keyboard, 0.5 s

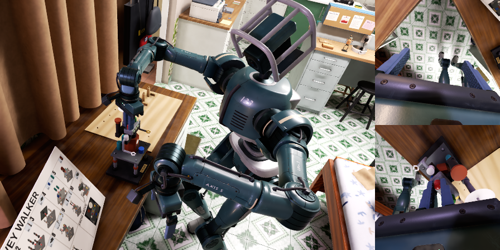R -126 669 803, 0 100 0, -71 0 71, 14. L 25 639 414, 0 100 0, -37 0 93, 110. Base. Camera 930, 9 62 78, 99 -15 0

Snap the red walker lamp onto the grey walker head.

R> r1 s1 x14
